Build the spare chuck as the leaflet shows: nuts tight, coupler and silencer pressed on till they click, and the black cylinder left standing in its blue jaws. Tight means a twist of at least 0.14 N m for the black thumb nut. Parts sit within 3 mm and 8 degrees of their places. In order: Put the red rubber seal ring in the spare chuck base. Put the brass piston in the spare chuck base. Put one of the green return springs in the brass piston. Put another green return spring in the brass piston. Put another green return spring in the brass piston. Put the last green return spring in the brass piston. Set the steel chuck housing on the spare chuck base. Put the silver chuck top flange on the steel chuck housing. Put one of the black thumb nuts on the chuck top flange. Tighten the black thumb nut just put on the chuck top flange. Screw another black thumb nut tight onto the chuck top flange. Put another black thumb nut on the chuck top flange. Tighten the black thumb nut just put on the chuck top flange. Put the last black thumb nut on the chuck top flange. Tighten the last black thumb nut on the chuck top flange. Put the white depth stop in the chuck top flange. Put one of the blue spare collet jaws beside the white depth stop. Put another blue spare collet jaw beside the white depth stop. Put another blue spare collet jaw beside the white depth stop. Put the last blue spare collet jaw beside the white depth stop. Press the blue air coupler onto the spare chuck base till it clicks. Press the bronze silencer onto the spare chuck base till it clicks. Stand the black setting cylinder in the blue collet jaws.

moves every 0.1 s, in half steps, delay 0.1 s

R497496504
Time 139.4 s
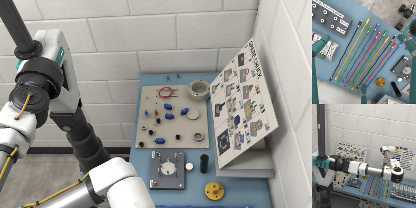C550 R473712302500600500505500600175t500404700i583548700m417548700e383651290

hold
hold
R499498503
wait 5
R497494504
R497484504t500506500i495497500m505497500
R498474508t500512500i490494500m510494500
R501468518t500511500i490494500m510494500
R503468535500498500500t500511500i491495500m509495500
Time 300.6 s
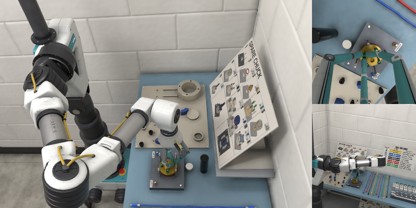C550 R491754387503600497400503505008t500490700i509506699m491506700e431655324

R499510503
R496512502
R498512501
R498512501i492497497
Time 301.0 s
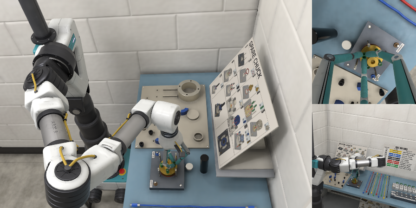C550 R491756387503600497400503505008t500490700i510505699m491506700e431656324

R499510503
hold
hold
hold
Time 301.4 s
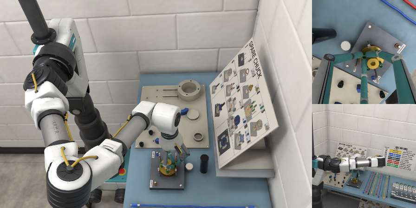C550 R491758387503600497400503505008t500490700i509506699m491506700e432656324

hold
Rt500502499i496498498m504498498
Rt500501500i500500501m500500501
Rt500499500i501500500m499500500
Rt500498500i501501500m499501500
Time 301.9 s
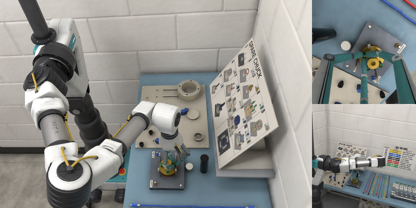C550 R491758387503600497400503505010t500490700i510506700m490506700e432657324

Rt500497500i502501499m498501499
Rt500497500
Rt500492500i507504500m493504500
Rt500488500i511506500m489506500
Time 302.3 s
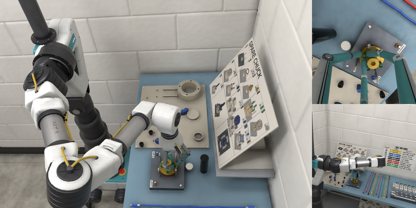C550 R491758387503600497400503505015t500486700i512507699m488507700e432657324

Rt500485500i514508500m486507500
Rt500484500i515508500m486508500
Rt500484499i517510500m484510499
Rt500484500i520512500m485510500
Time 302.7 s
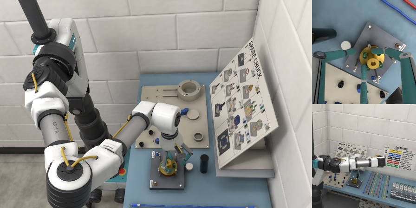C550 R491758387503600497400503505050t500468700i527515699m473515700e432656324

Rt500484500i521513499m484509500
Rt500484500i514509500m486508500
Rt500484500i511506500m486508500
Rt500484500i510506501m486508500
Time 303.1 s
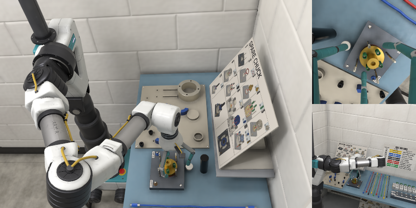C550 R491758387503600497400503505100t500446700i552530699m453527700e432656324

Rt500489500i507504500
hold
hold
hold
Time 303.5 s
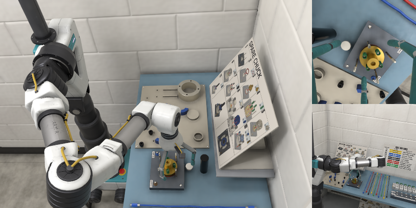C550 R491758387503600497400503505128t500430700i561536699m439535700e432657324

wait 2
R496492502
R497484504
R498474505
R501464511
R503458521
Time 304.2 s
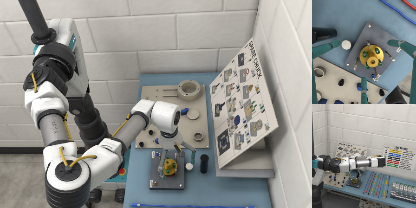C550 R491756387503600497400503505128t500430700i561536699m439535700e431656324

R505460534500502500500
R508468548500506500500
R511476562500508500500
R513484575500510500500
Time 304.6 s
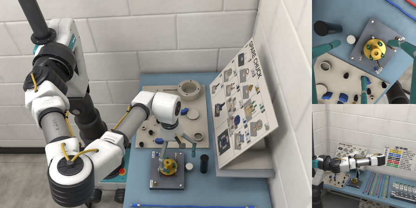C550 R492750393503600497400504507128t500430700i561536699m439535700e434653325

R515490585501512502500
R515492590501514502500
R516494592501516502500
R516496592502518499500
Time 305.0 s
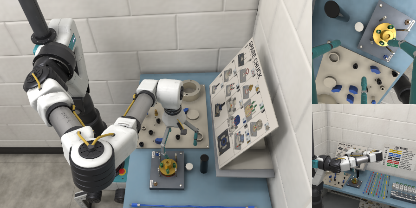C550 R495748407502600497401503514128t500430700i561536699m439535700e446651333

R516498592502518499500e566490558
R516498592502518499500
R516498592503520501500
R517498593503520501500
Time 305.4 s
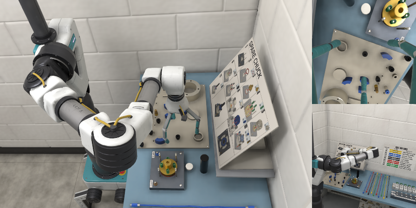C550 R498748422502600497403503524128t500430700i561536699m439535700e459649343

R517498593503520501500
R517496593502520499500
R516498592502520499500e549498569
R518496591502522499500e545496571
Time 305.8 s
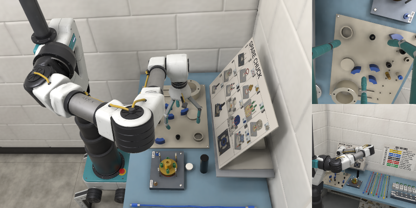C550 R501748435501600498406502535128t500430700i561536699m439535700e469649355

R518498591503522501500
R516498592503520501500
R516498592501520502500
R516498592500518500500
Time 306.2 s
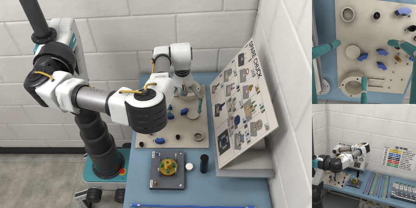C550 R505748452501600499412501547128t500430700i561536699m439535700e477648368

R516498592500518500500e532504580
R516498592502518499500e528506576
R516498592502518499500e525506580
R516498592502516499500e521508577
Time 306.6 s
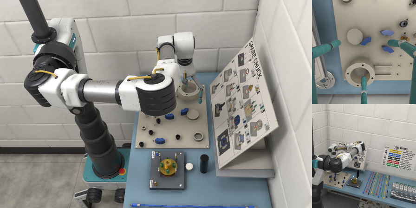C550 R507748466500600499417501556128t500430700i561536699m439535700e483649382

R515496590502514499500e519510576
R514498584502512499500e515508574
R513502575502510499500
R510508561502508499500
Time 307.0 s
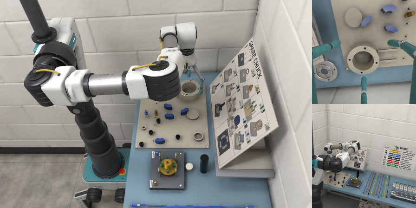C550 R511748482500600499423500563128t500430700i561536699m439535700e487651396

R507518546
R503522530
R501522518500502500500
R500516509
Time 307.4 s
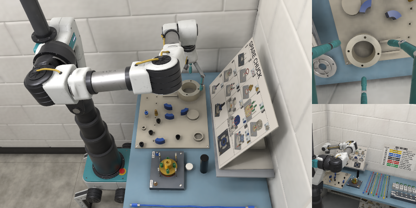C550 R512751490500600500424500565128t500430700i561536699m439535700e488653404

R499508503500500500500
hold
R498500501
hold
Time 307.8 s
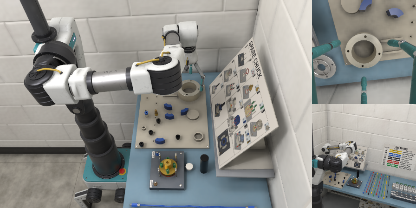C550 R512753490500600500425500566128t500430700i561536699m439535700e488655405

hold
R496510502
R496522502
R496538502
R499546503
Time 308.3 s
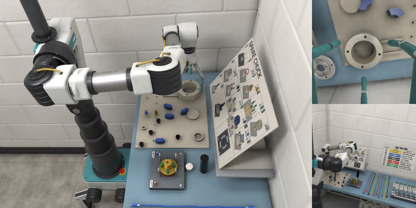C550 R512755490500600500425500566128t500430700i561536699m439535700e488656405

R499544503
R499536503e501518506
R498520501499500498500
R498508501
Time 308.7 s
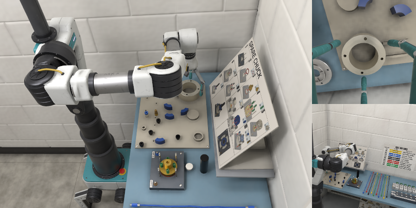C550 R512762490499600500425499566128t500430700i561536699m439535700e489660406

hold
hold
hold
Rt500504500i496497500m504498500
hold
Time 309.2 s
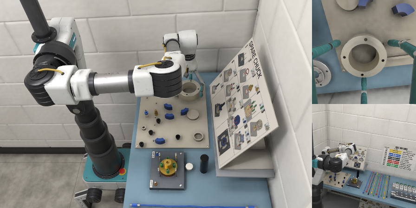C550 R512763490500600500425500566128t500430700i561535699m439535700e489660407

Rt500504500i495497500m504498500
Rt500504500i495498500m504498500
Rt500504500i495498500m504498500
Rt500505500i495497500m504498500
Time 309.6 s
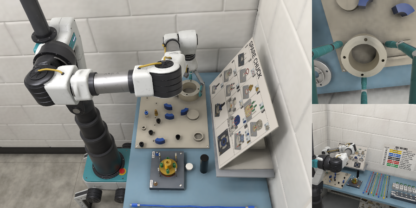C550 R512763490500600500425500566115t500436700i555532699m445532700e489660407

Rt500505500i496497500m504498500
Rt500505500i496497500m504497500
Rt500499500i499500500m500499500
Rt500514499i481489499m518489499
Rt500531496i462478494m538478494
Rt500543493i447469487m553470488
R496490502
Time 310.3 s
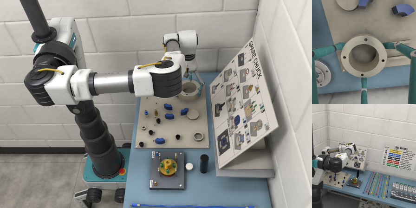C550 R512764490500600500425500566103t500443699i550529699m449530699e489660407

R496476500t500540494m552469488
R492458486500502500500
R488440466499504498500m552469487
R482432434501508497500
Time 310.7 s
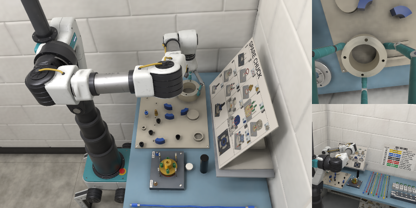C550 R512762489499600500425500566103t500444699i549530699m449530700e488660406

R472432406499510498500e481454403
R466444384500514500500e473460383
R463452374500518500500e464466376
R461458371500520500500e456474374
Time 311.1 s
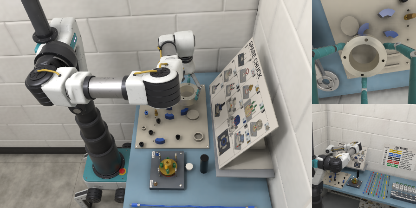C550 R508753473500600500429501571103t500443699i549530699m449530699e486653391

R461462371500522500500e448476376
R462462372498524501500e441478379
R461464373499524503500e433478386
R461464373498526501500e424480386
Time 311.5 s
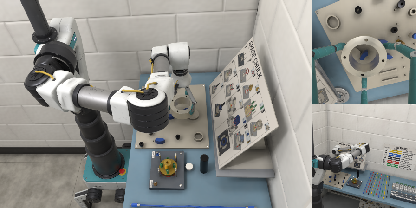C550 R502748450501600500439500579103t500443699i549530699m449530699e477649369

R461464373498526501500e415484387
R462462372500526500500e405488388
R462462372500524500500e399498393
R461464373500524500500e389500396
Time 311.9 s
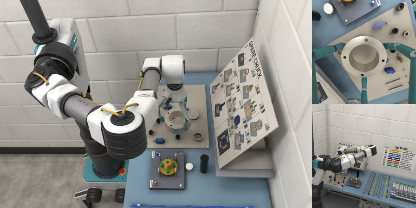C550 R496744428500600500452500588103t500443699i549530699m449530699e464646349

R462462375498522501500e383504402
R461464373498520501500e380514413
R462464375498518501500e374520419
R466468384498516501500e377522428
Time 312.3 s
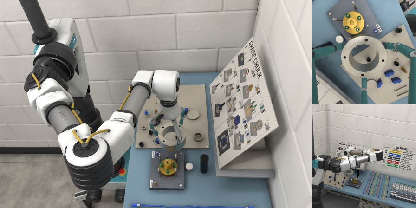C550 R490740406500600500464500593103t500443699i549530699m449530699e445647332

R471478400500512500500e390526444
R476492427498508501500e421526463
R484506454e448522476
R490510478497502499500e474518489
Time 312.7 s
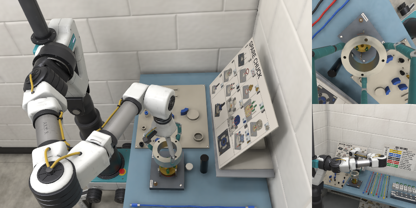C550 R485739389500600501470499595103t500443699i549529699m449530699e426652322

R497504495e485508494
Re492502498
hold
R497486504
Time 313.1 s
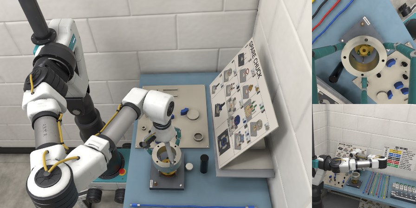C550 R485742387500600500471500596103t500443699i549529699m449530699e424654321

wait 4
R496486505
hold
hold
hold
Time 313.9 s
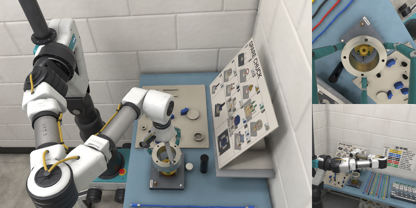C550 R484741387500600500471500596103t500443699i549529699m449530699e424653321

R497486504500500500500
R499488503501500502500
R499490503
R499494503501498502500
R498498501
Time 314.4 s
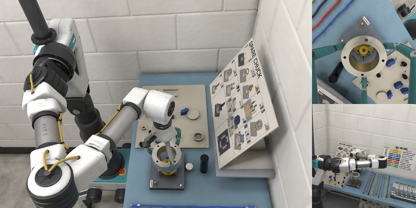C550 R485742387499600500471500596103t500443699i549529699m449530699e424653321

R496500502
R496500502
R497500504
R497500504
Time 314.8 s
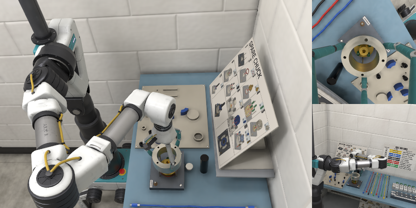C550 R485744387499600500470499595103t500443699i549529700m449530699e424654321

R497502504
R497502504
R497500504
R497500504
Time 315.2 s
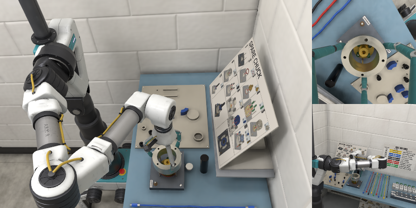C550 R485746387499600500470499595103t500443699i549529700m449530699e425655321

R496500502
R496502502
R496502502
R497500504
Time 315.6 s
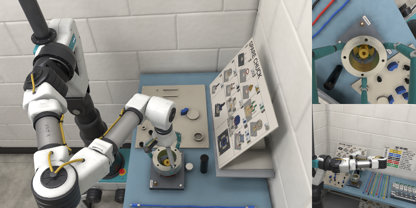C550 R485749387499600500470499595103t500443699i549529700m449530699e425656321

R497500504
R497500504
R497502504
R497502504
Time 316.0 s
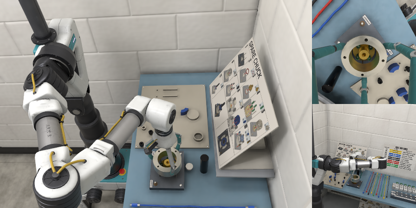C550 R485751387499600500470499595103t500443699i549529700m449530699e425656321

R497500504
R497500504
R497500504
R497500504e494498497
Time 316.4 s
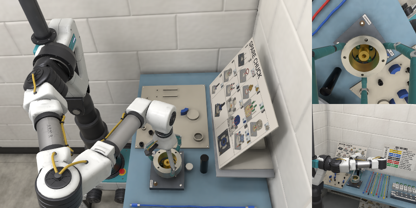C550 R485753387499600500470499595103t500443699i549529700m449530699e426657321

R497500504e494496497
R497500504
R496502505
R496502502
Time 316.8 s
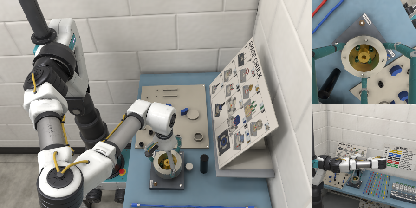C550 R485756387499600500470499595103t500443699i549529700m449530699e427657322

R496504502
R497486504i449469487m552470488
hold
R497472504
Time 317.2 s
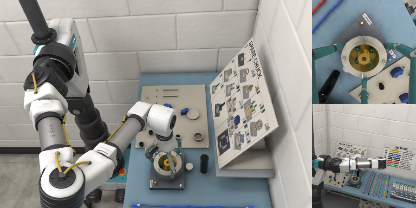C550 R485757387499600500470499595103t500443699i549530700m449530700e427658322

hold
hold
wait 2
R497484504
hold
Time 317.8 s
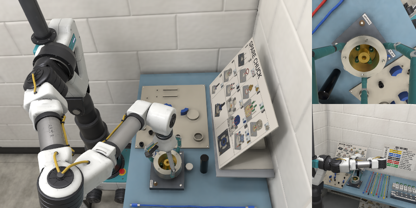C550 R485756387499600500470499595103t500443699i549530700m449530700e427657322

R497482504499502503500
R497484504497504504500
R499488503
R499494503
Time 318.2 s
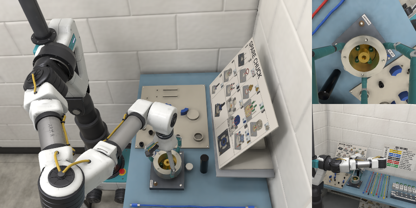C550 R485755387497600500471499596103t500443699i549529700m450530700e427657322

R497498504
R496500502
R497504504i448470487m551469488
R499488503
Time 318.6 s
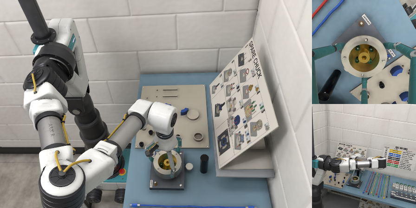C550 R485756387498600500472500596103t500443699i550529700m450531699e428657322

R499486503
hold
R497488504
hold
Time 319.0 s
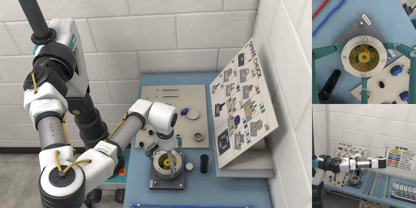C550 R485756387497600500471500596103t500443699i549529700m450530699e428657322

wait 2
R497486504
R497484504
R497484504498498501500
R497484504498496501500
R497488504498496501500
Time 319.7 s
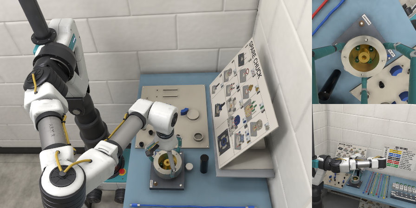C550 R485755387497600499471500596103t500443699i549530700m449530700e428657322

R497494504
R497500504
R497502504
R497506504
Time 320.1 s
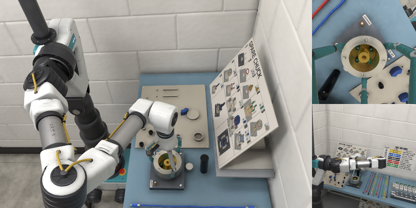C550 R485756387497600499469500595103t500443699i549530700m449530699e429657322

R499486503
hold
hold
R497488504
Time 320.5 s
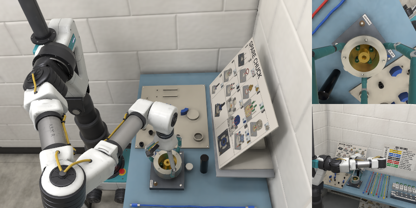C550 R485756387497600499470500595103t500443699i549530700m449530699e428657322

hold
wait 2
R496492502
hold
hold
